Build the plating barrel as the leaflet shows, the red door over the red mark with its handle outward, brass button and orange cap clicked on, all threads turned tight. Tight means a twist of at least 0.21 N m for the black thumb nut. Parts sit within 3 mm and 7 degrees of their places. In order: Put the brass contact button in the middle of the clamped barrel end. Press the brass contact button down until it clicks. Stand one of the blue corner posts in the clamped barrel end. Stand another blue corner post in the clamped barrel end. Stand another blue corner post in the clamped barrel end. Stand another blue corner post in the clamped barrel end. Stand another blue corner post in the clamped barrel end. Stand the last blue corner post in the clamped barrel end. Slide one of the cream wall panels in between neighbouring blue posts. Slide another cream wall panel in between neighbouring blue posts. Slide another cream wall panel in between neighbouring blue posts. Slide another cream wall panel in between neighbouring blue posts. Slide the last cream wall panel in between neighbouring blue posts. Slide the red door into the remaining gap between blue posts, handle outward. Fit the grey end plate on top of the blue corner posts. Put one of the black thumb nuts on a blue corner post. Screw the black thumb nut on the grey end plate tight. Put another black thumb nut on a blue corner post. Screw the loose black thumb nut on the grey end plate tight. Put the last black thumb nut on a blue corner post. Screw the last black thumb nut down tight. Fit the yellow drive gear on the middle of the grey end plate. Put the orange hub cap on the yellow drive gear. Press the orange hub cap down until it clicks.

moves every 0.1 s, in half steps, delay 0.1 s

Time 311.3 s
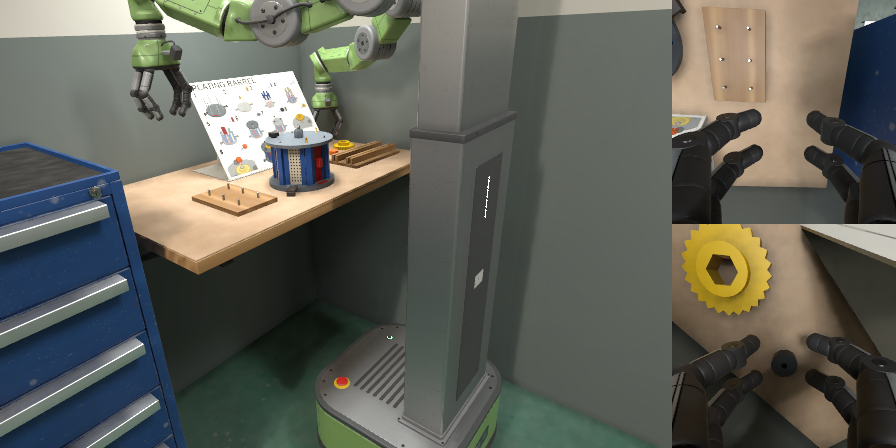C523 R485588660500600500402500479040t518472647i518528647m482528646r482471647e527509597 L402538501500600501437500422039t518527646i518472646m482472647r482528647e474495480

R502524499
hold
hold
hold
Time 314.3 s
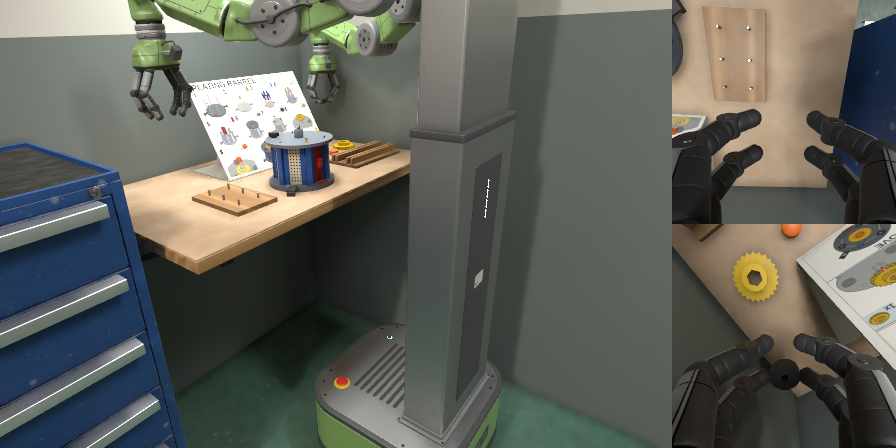C523 R484553656499600500407500464017t518484647i518516647m482521649r482479649e528506593 L402539502500600500437500422039t518527646i518472646m482472647r482528647e474495480

R471484410499402498500
R470494409500396500500
R470498409500396500500
R470498409499396498500
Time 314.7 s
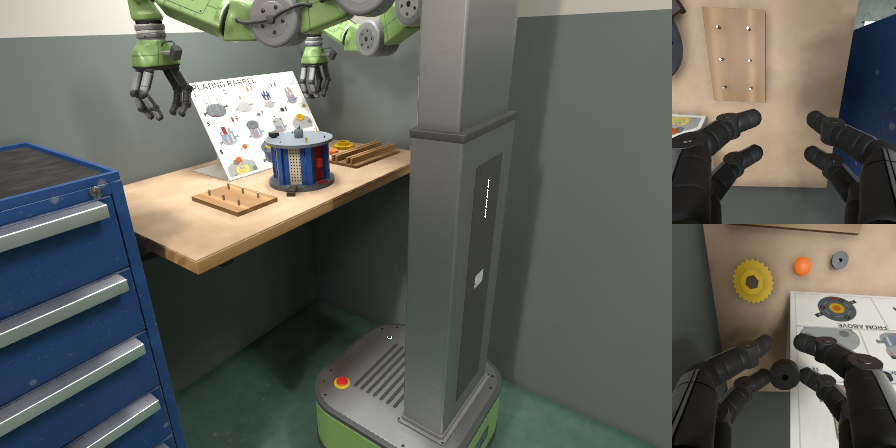C523 R478549639499600501449500414017t518484647i518516647m482521649r482479649e528507583 L402539501500600501437500422039t518527646i518472646m482472647r482528647e474495480

R470500409499396498500
R470500409499394498500
R470500409498396501500
R470498409498396501500
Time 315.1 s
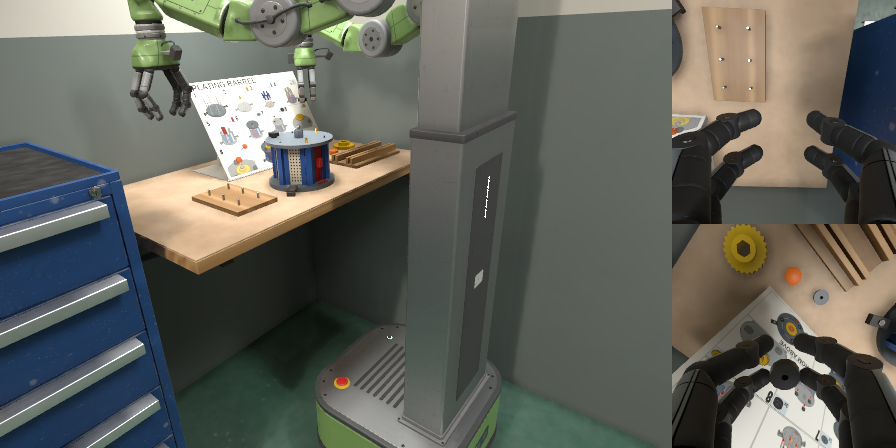C523 R472549621500600501521501402017t518484647i518516647m482521649r482479649e529506573 L402539501500600501437500422039t518527646i518472646m482472647r482528647e474495480

R470500409498396501500
R471500410500396500500
R471500410500396500500
R470500409500396500500
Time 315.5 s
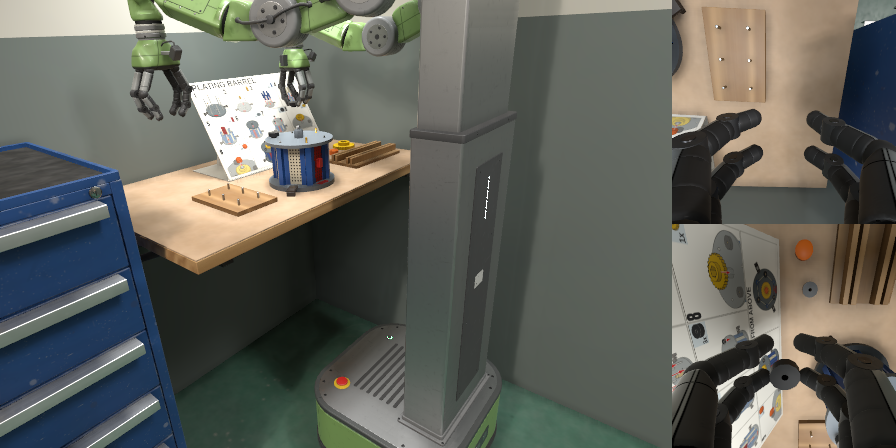C523 R465549602500600500582500443017t518484647i518516647m482521649r482479649e531505565 L402539501500600501437500422039t518527646i518472646m482472647r482528647e474495480

R471502410498396501500
R471504410497396500500
R471502410498396501500
R470502409498396501500
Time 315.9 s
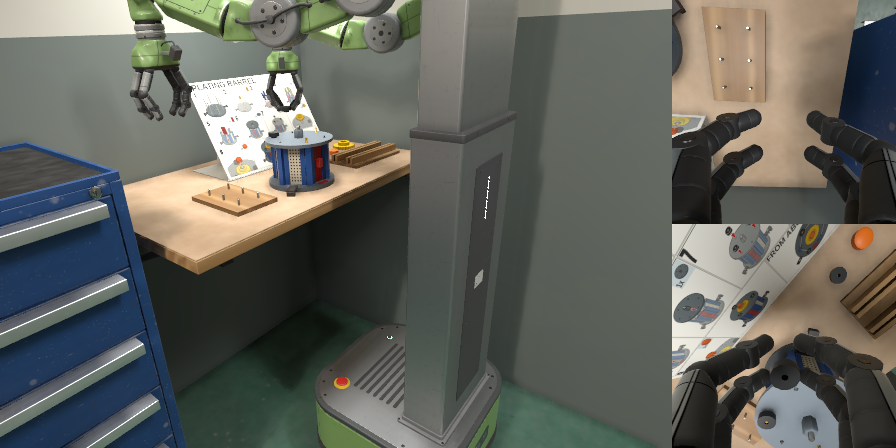C523 R458549583500600500599500515017t518484647i518516647m482521649r482479649e530503559 L402539501500600501437500422039t518527646i518472646m482472647r482528647e474495480

R471502410500396500500
R471502410500398500500
R471502410498398501500
R471500413498398501500e478478476 Le498502501
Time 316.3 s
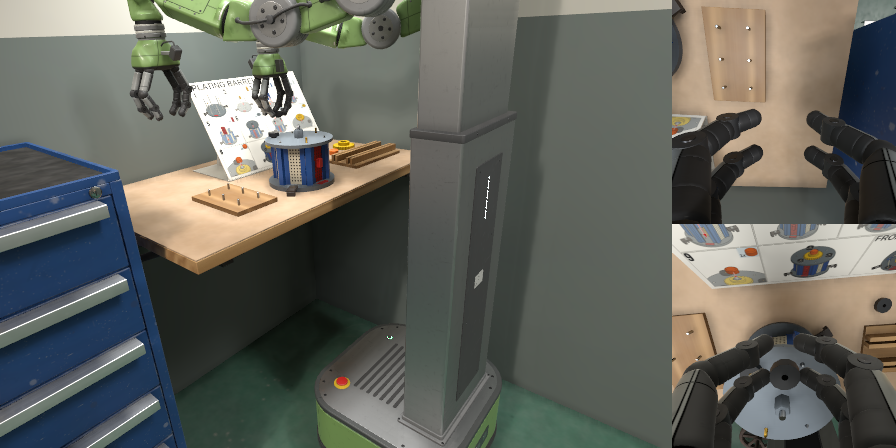C523 R452550564501600501563499578017t518484647i518516647m482521649r482479649e527500554 L402539501500600501437500422039t518527646i518472646m482472647r482528647e474495480

R475500420498406501500
R479500429498418501500
R487500449498442501500
R492498471498464501500
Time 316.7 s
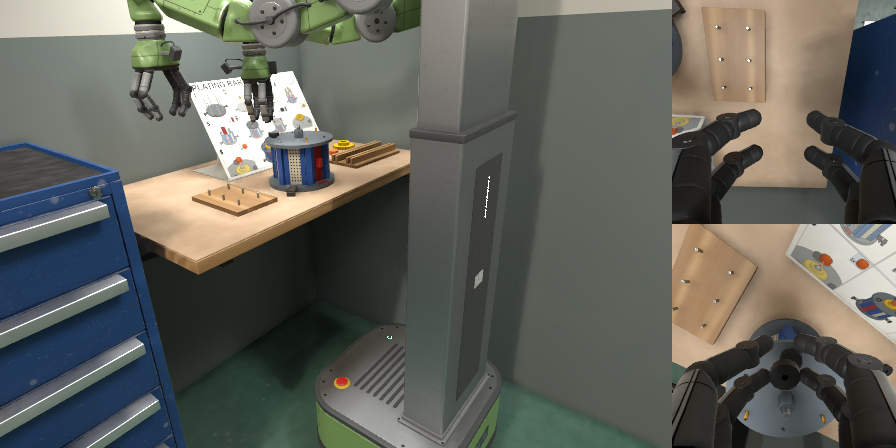C523 R446550547500600501500499600017t518484647i518516647m482521649r482479649e523496549 L402539501500600501437501422039t518527646i518472646m482472647r482528647e474496480

R497498487498484501500
hold
R503498500498500501500
hold
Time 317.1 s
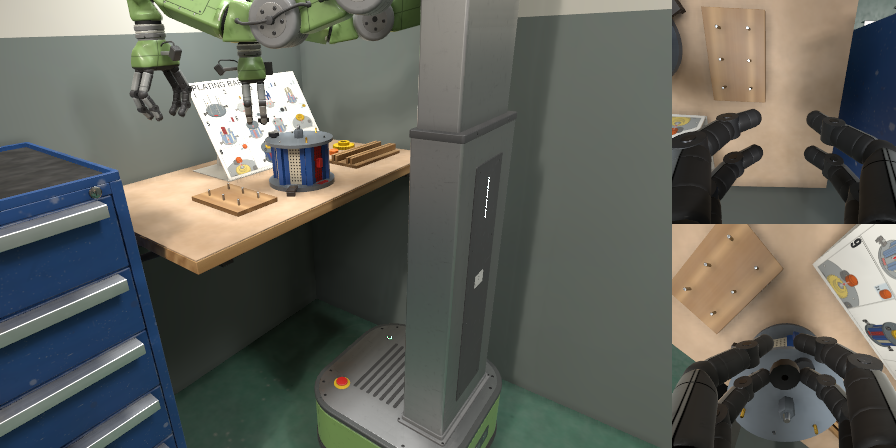C523 R444550543500600500483500599017t518484647i518516647m482521649r482479649e521495548 L402539501500600501437501422039t518527646i518472646m482472647r482528647e474496480

B499500500
B491498500
B477494500
B462489500
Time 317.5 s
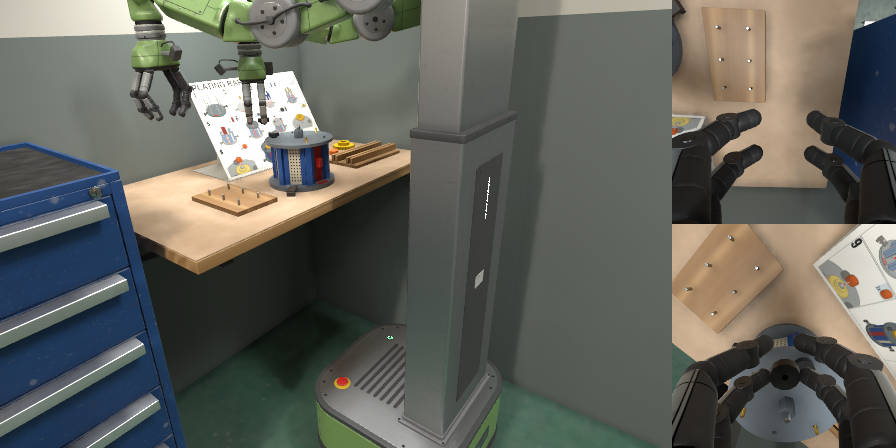C523 R445551542500600499483501599017t518484647i518516647m482521649r482479649e522495548 L402539501500600501437501422039t518527646i518472646m482472647r482528647e475496479

B452487500
B447486500
B451487500
B461490500
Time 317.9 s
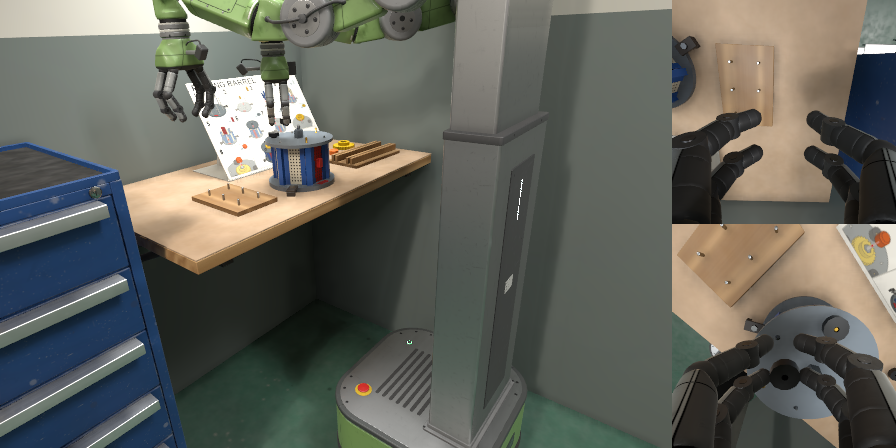C523 R463550535500600500483500599017t518484647i518516647m482521649r482479649e541496540 L421538493500600501437500422039t518527646i518472646m482472647r482528647e493495472

B477494500
hold
hold
hold
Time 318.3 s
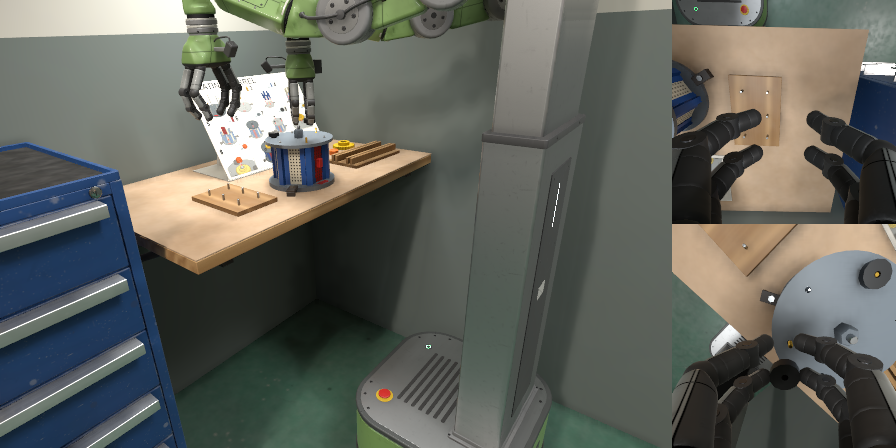C523 R475550529499600500483500599017t518484647i518516647m482521649r482479649e550495536 L433538488499600501437500422039t518527646i518472646m482472647r482528647e502496467

hold
hold
hold
hold
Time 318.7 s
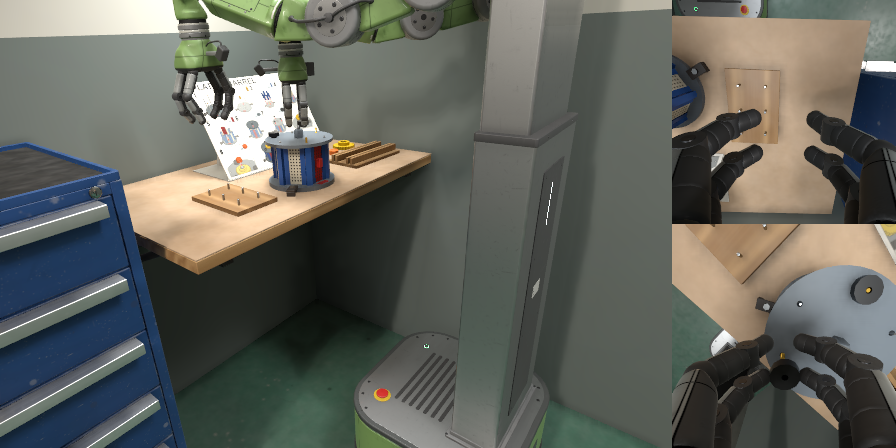C523 R472551531500600499483501599017t518484647i518516647m482521649r482479649e550495536 L429539489500600500437501422039t518527646i518472646m482472647r482528647e502496467

hold
hold
hold
R500504500500488500500
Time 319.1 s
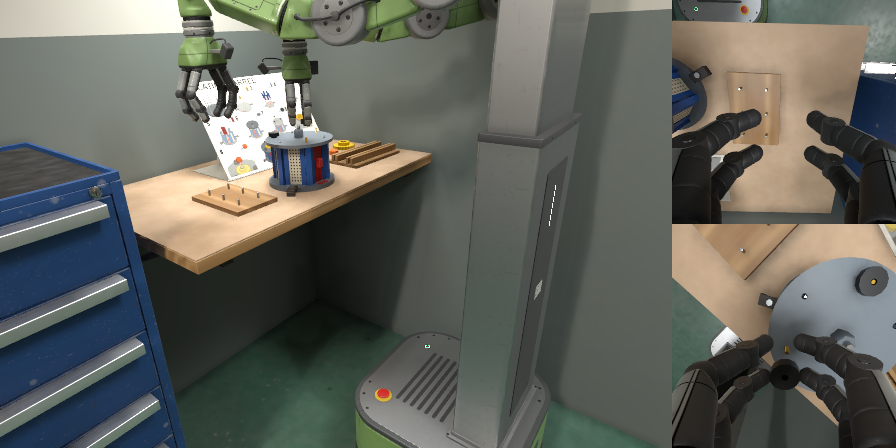C523 R473550530500600500483500599017t518484647i518516647m482521649r482479649e550495536 L431539488500600501437501422039t518527646i518472646m482472647r482528647e502496467

R505508496501474502500
R508514494503462500500
R508518494503454500500
R503520495503456500500
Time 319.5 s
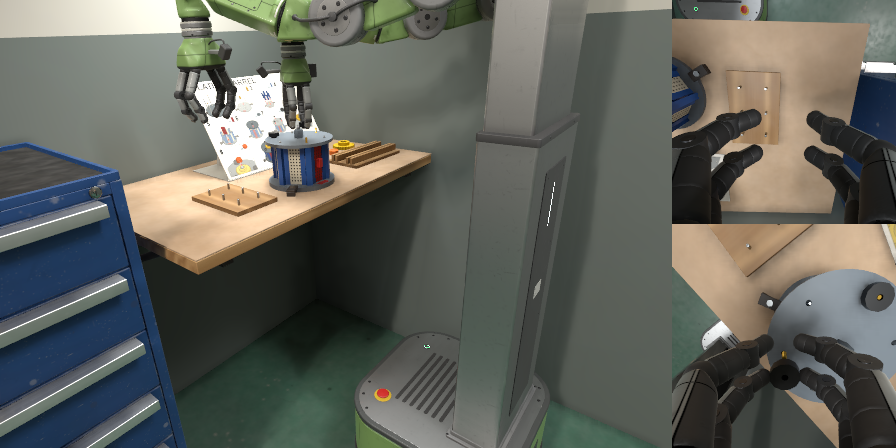C523 R473552530500600500468500595017t518484647i518516647m482521649r482479649e550496535 L430539489500600501437501422039t518527646i518472646m482472647r482528647e502496467

R502520499500462500500
R500514500500472500500
R503512500500484500500
R504512499
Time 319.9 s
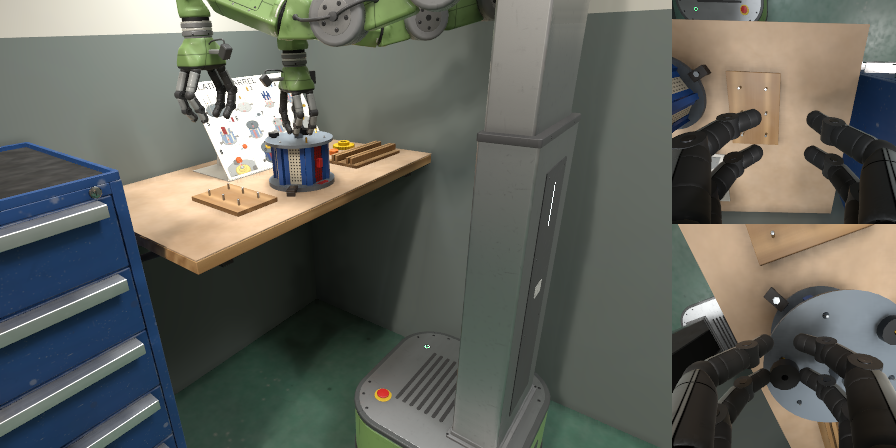C523 R473556529500600501443499582017t518484647i518516647m482521649r482479649e550496535 L430539489500600501437501422039t518527646i518472646m482472647r482528647e502496467

R504512499
R503514500501500502500
R503520500
R503516500
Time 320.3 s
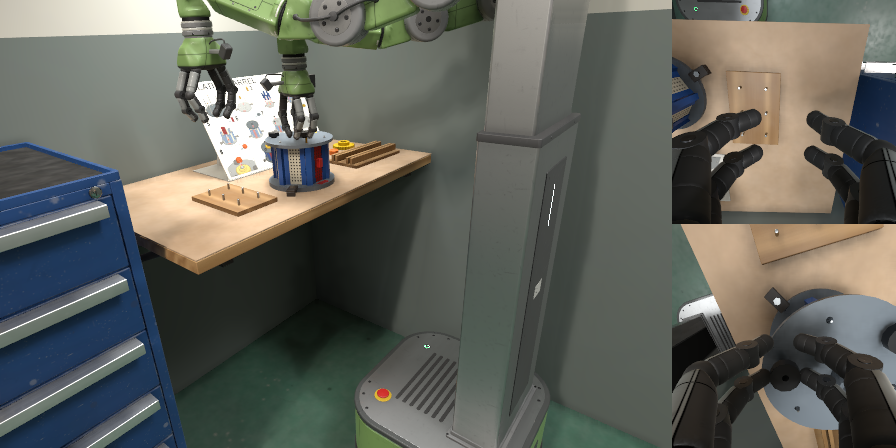C523 R473559529500600502441498581017t518484647i518516647m482521649r482480648e550497535 L430539489500600501437501422039t518527646i518472646m482472647r482528647e502496467

R501504502498504501500
R501498504498524501500
R501498507500550500500
R499498511500584500500
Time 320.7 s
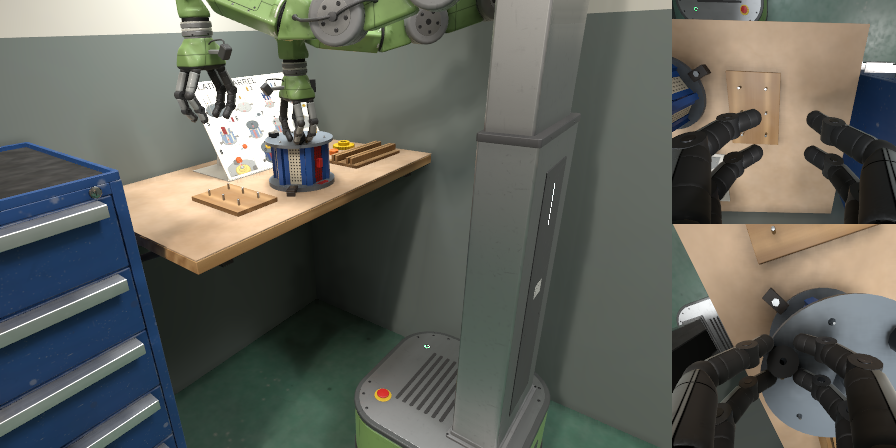C523 R473561529500600501446499584017t518484647i518516647m482516648r482485647e550498535 L430539489500600501437501422039t518527646i518472646m482472647r482528647e502496467

R498498514500608500500
R501498517500620500500
R504498517500624500500
R509500518500624500500
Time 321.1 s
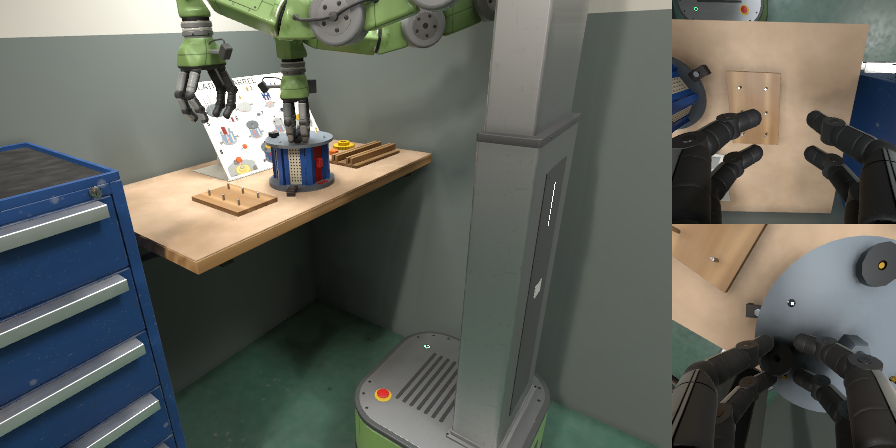C523 R472561532501600501514499599017t518484647i518516647m482516648r482485647e549501536 L430539489500600501437501422039t518527646i518472646m482472647r482528647e502496467

R513500516500624500500
R517500512502624499500
R518498509502622499500
R519498505500622500500
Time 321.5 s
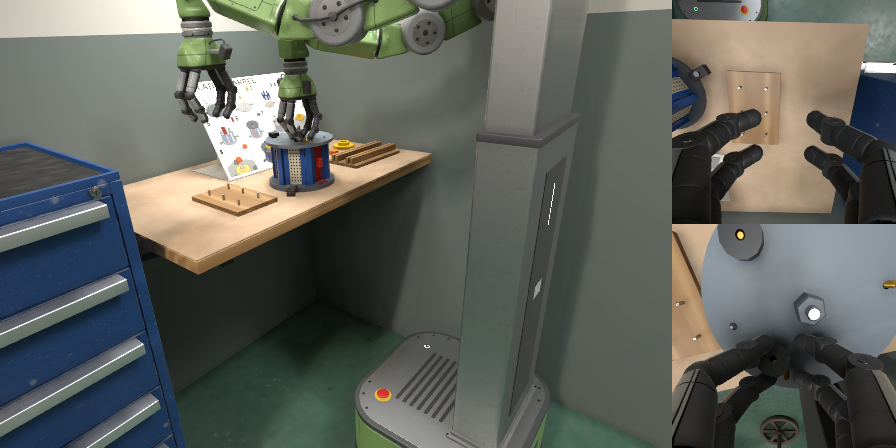C523 R474561535502600500586498552017t518484647i518516647m482516648r482485647e550504537 L430539489500600501437501422039t518527646i518472646m482472647r482528647e502496467

R520500502500624500500
R520500499500624500500r500501500
R519498495500624500500
R518498491500622500500
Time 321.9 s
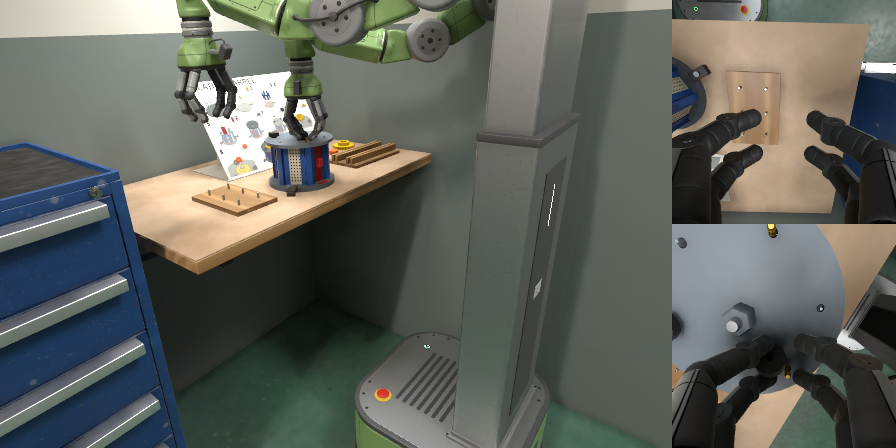C523 R478561536501600499594499467017t518484647i518516647m482516648r482485647e553509538 L430539489500600501437501422039t518527646i518472646m482472647r482528647e502496467

R516500487502622499500
R512500486500624500500
R507498484500624500500
R503498482499624498500
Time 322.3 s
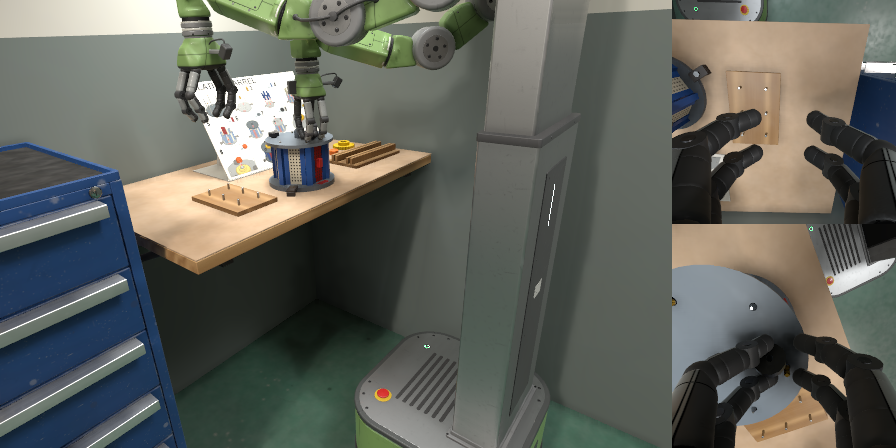C523 R480561533500600499534499406017t518484647i518516647m482516648r482486647e556513537 L430539489500600501437501422039t518527646i518472646m482472647r482528647e502496467

R501498482499624498500
R497500484500624500500
R493500485500624500500
R490498488500624500500
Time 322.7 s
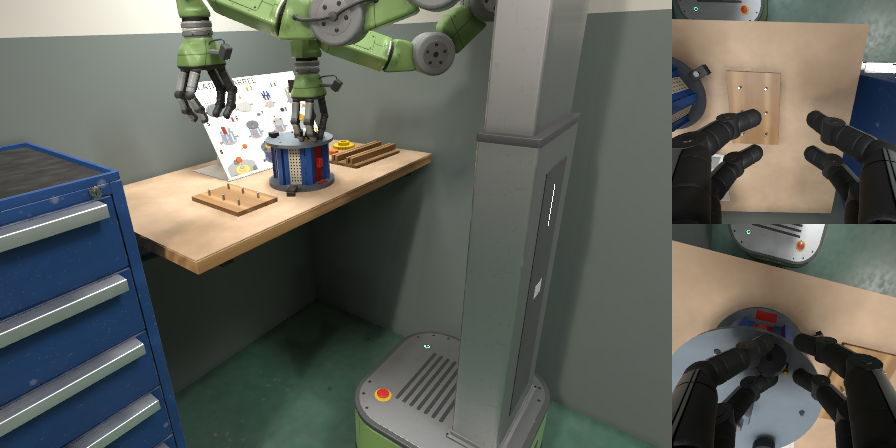C523 R480561530499600499449499414017t518484647i518516647m482516648r482486647e555516536 L430539489500600501437501422039t518527646i518472646m482472647r482528647e502496467

R488498492500622500500
R488498494501624502500
R488498497501620502500
R489498499498598501500
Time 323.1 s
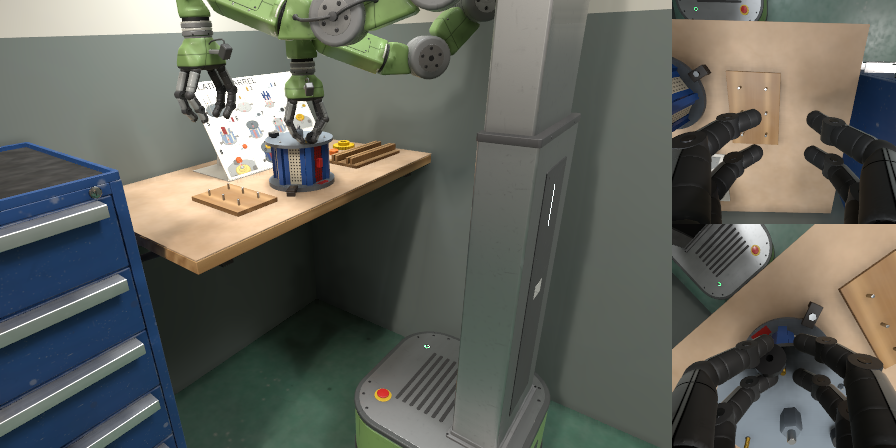C523 R477561528499600501401499485017t518484647i518516647m482516648r482486647e552518535 L430539489500600501437501422039t518527646i518472646m482472647r482528647e502496467

R491498502498572501500
R497500503500540500500
hold
hold
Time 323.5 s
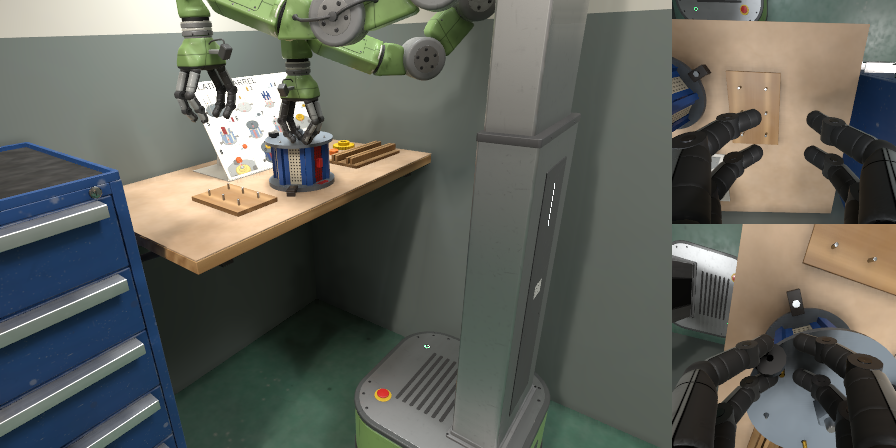C523 R475561528499600501408499538017t518484647i518516647m482516648r482486647e550518535 L430539489500600501437501422039t518527646i518472646m482472647r482528647e502496467

hold
hold
hold
R506498501
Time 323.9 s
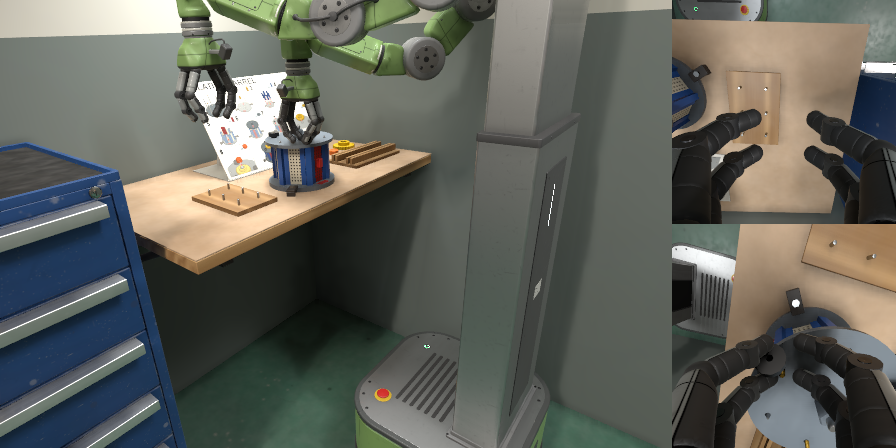C523 R475561528499600501408499539017t518484647i518516647m482516648r482486647e550518535 L430539489500600501437501422039t518527646i518472646m482472647r482528647e502496467

hold
hold
hold
hold
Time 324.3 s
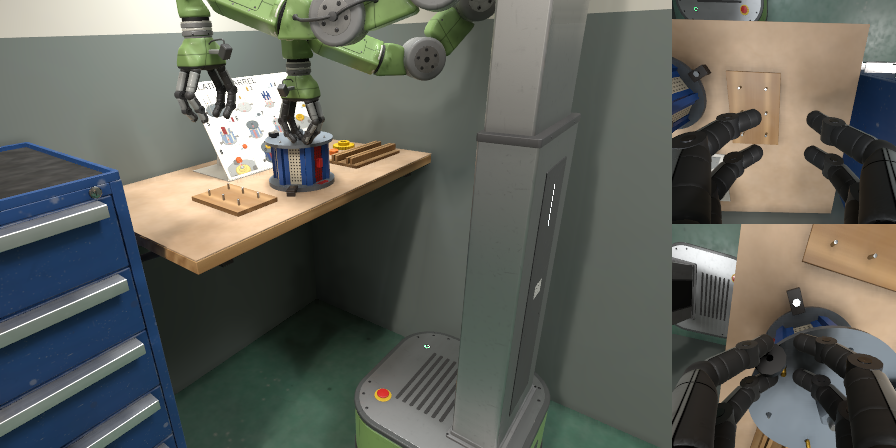C523 R475561528499600501408499539017t518484647i518516647m482516648r482486647e550518535 L430539489500600501437501422039t518527646i518472646m482472647r482528647e502496467

Rm500502500r500498500
Rm500506499r500494499
Rr500494499
Rm500507499r500493499
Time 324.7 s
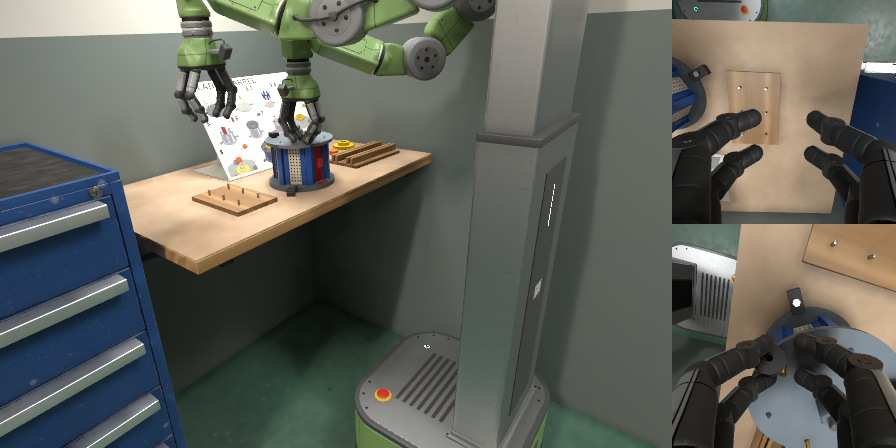C523 R475561528499600501408499539017t518484647i518516647m482518647r482484647e550518535 L430539489500600501437501422039t518527646i518472646m482472647r482528647e502496467

Rm500508500r500491500
Rm500508500r500490501
hold
Rm500504500
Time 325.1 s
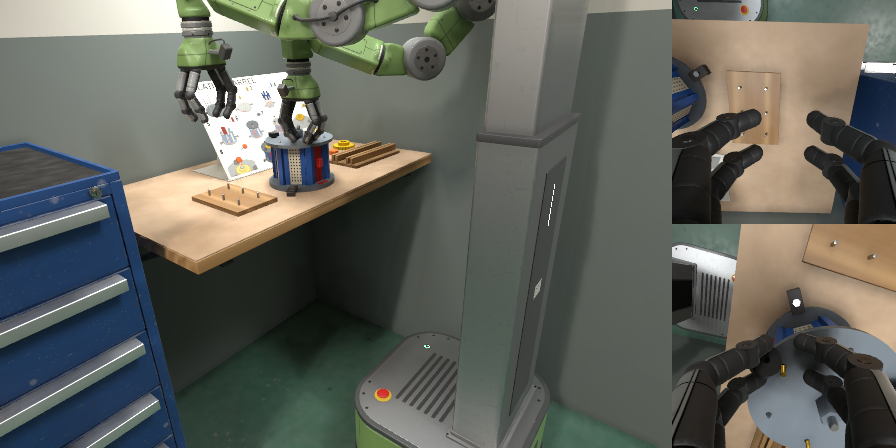C523 R475561528499600501408499539017t518484647i518516647m482527647r482474647e550518535 L430539489500600501437501422039t518527646i518472646m482472647r482528647e502496467

hold
Rm500501500
hold
hold
R504492499500478500500
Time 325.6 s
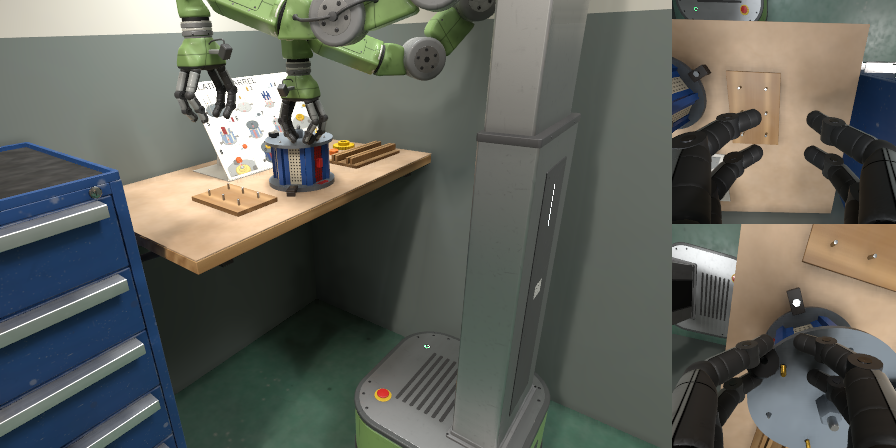C523 R475561528499600501408499539017t518484647i518516647m482529647r482471647e550518535 L430539489500600501437501422039t518527646i518472646m482472647r482528647e502496467

R507488497499450498500
R513490497499418498500
R518496501499394498500
R521498504499382498500
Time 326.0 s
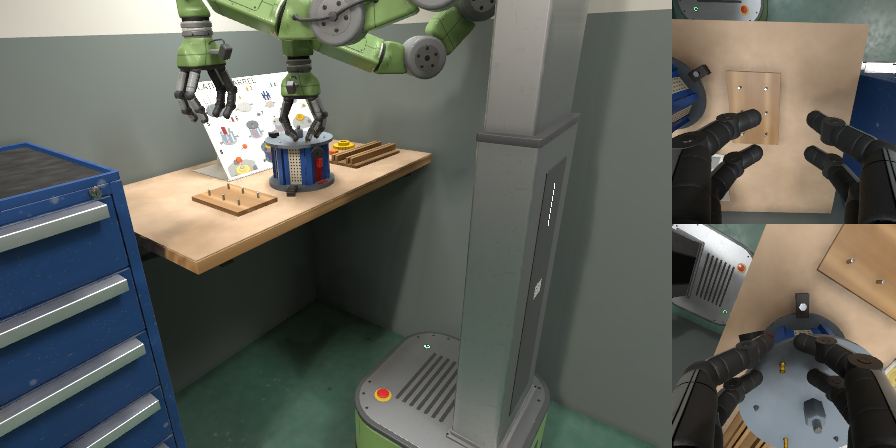C523 R476559527500600500400500507017t518484647i518516647m482529647r482471647e551517535 L430539489500600501437501422039t518527646i518472646m482472647r482528647e502496467

R521498507500380500500
R519498511500380500500
R514500514500380500500
R511500517500380500500
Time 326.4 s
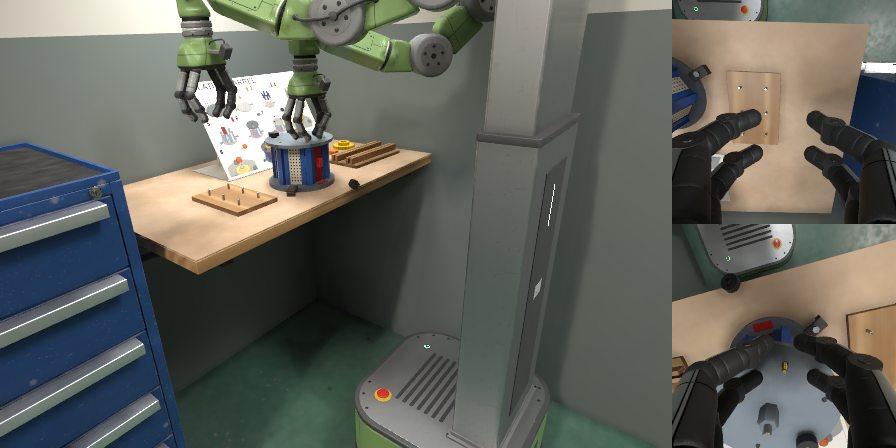C523 R480559528500600500429500430017t518484647i518516647m482529647r482471647e554516535 L430539489500600501437501422039t518527646i518472646m482472647r482528647e502496467

R508500517500380500500
R504498517500380500500
R501498517500380500500
R497498518500380500500
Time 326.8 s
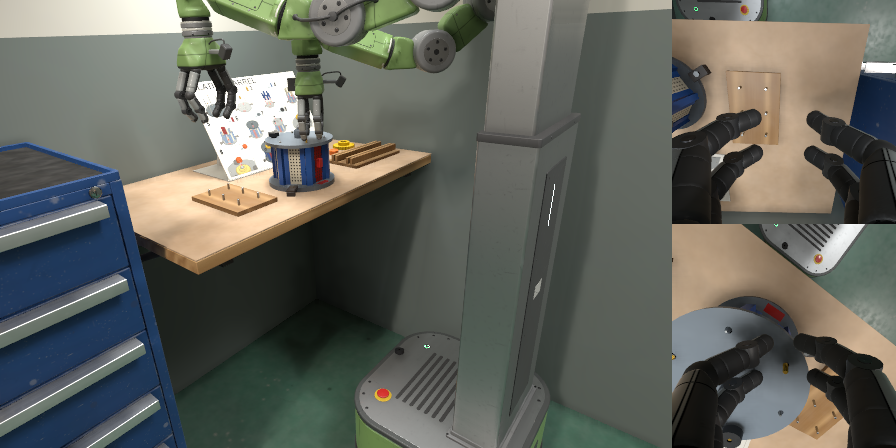C523 R481559532500600500506500400017t518484647i518516647m482529647r482471647e556514536 L430539489500600501437501422039t518527646i518472646m482472647r482528647e502496467

R493500516501380502500
R490498513501380502500
R489498512500380500500
R488498507500382500500
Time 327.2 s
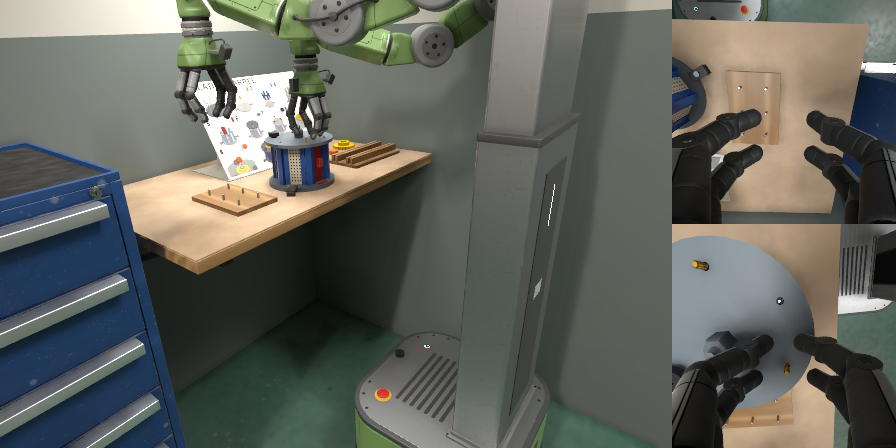C523 R479559535500600500580500440017t518484647i518516647m482529647r482471647e555511537 L430539489500600501437501422039t518527646i518472646m482472647r482528647e502496467

R485500504500382500500
R484500500498380501500
R483498495500380503500
R487496490500380503500
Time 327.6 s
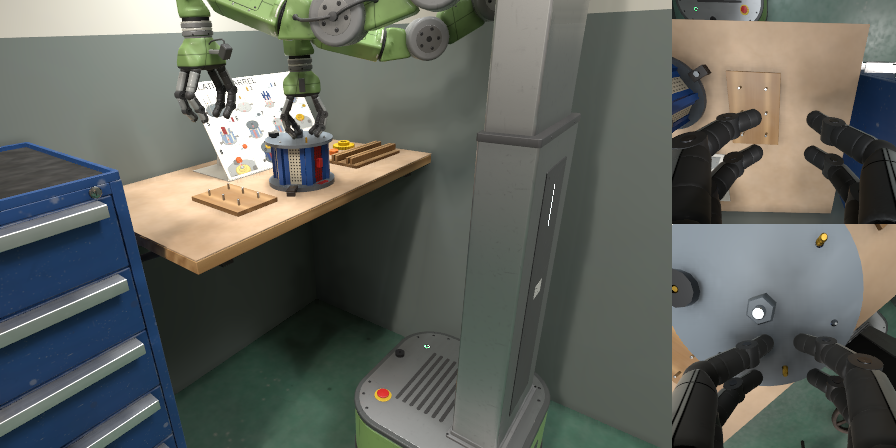C523 R476560536501600500598499521017t518484647i518516647m482529647r482471647e552507538 L430539489500600501437501422039t518527646i518472646m482472647r482528647e502496467

R490498488500380500500
R492498486500380500500
R496500485500380500500
R499502483498380501500
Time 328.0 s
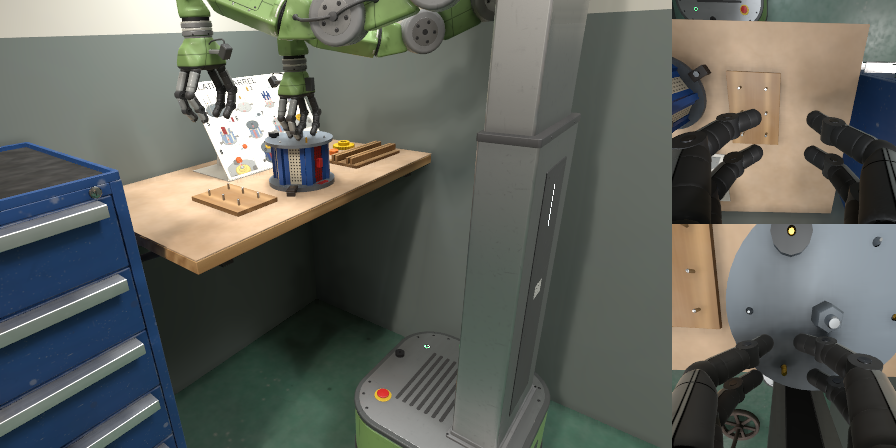C523 R473559534501600500548500588017t518484647i518516647m482529647r482471647e549503537 L430539489500600501437501422039t518527646i518472646m482472647r482528647e502496467

R502504483498384501500
R504504486498404501500
R507504489500430500500
R505500493500462500500
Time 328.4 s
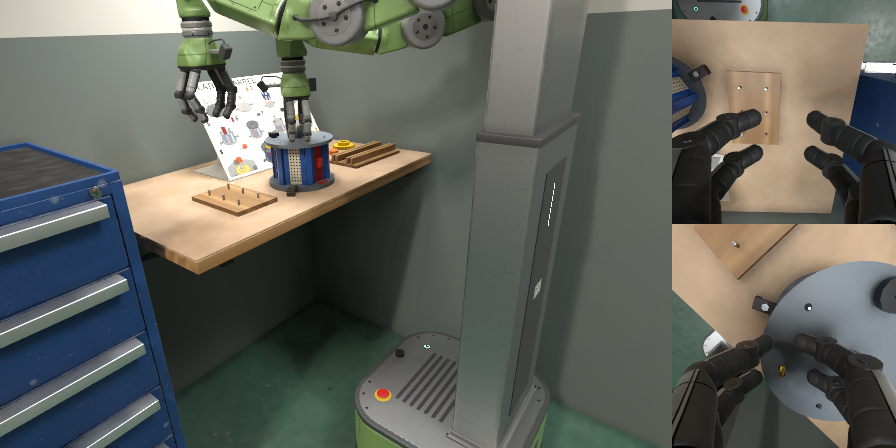C523 R472560530500600500471500596017t518484647i518516647m482529647r482471647e549500536 L430539489500600501437501422039t518527646i518472646m482472647r482528647e502496467

Re503476500
R501498502e501478502 Le498502501
Re501486502
hold
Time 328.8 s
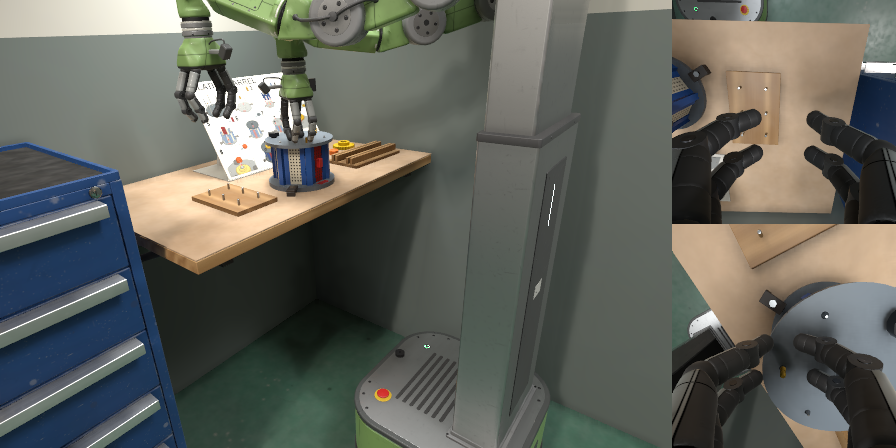C523 R473561530501600500455500589017t518484647i518516647m482529647r482471647e549498535 L430539489500600501437501422039t518527646i518472646m482472647r482528647e502496467

Rm500491500r500509500
Rm500494501r500507501
Rm500494501r500507501
Rm500493501r500508500
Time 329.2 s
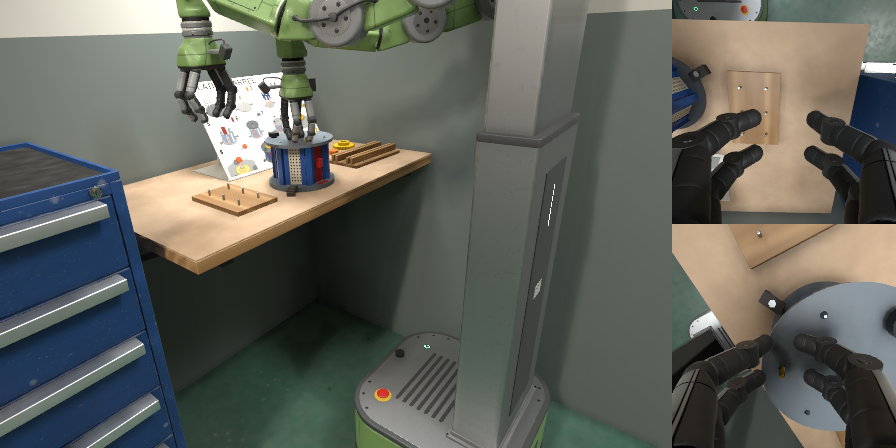C523 R472560530501600500456500590017t518484647i518516647m482524647r482476647e549497535 L430539489500600501437501422039t518527646i518472646m482472647r482528647e502496467

Rm500492500r500509499
Rm500491499r500510499
Rm500492499
hold
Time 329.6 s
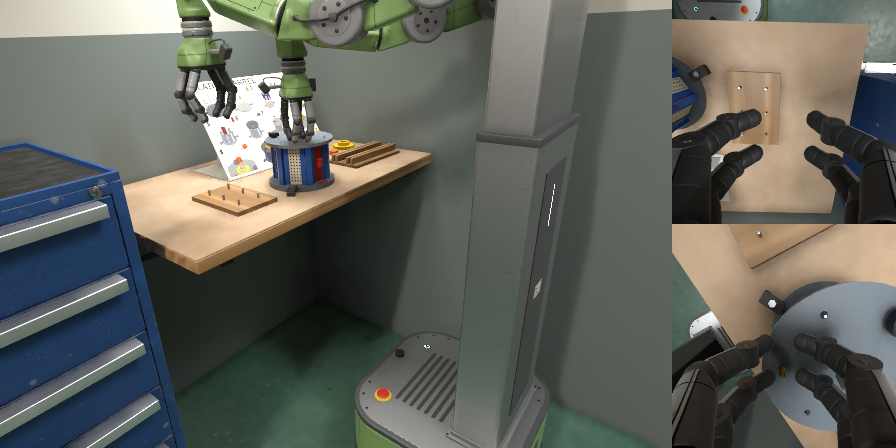C523 R473561530501600500456500590017t518484647i518516647m482517648r482485647e549498535 L430539489500600501437501422039t518527646i518472646m482472647r482528647e502496467

hold
hold
R503500503501524502500r500501499
R501500507501552502500r500502499
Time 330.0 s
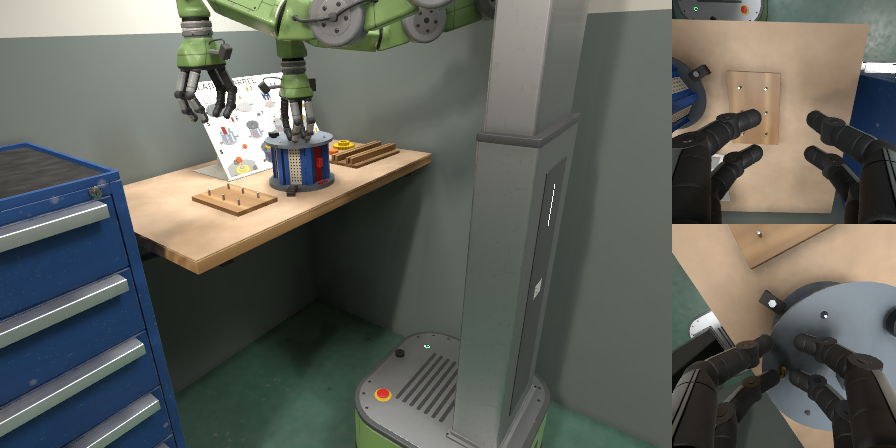C523 R473561530501600500456500590017t518484647i518516647m482512647r482488647e549498535 L430539489500600501437501422039t518527646i518472646m482472647r482528647e502496467

R501500514500586500500r500502498
R501498517498610501500
R505498519500622500500
R508498519500624500500r500501500
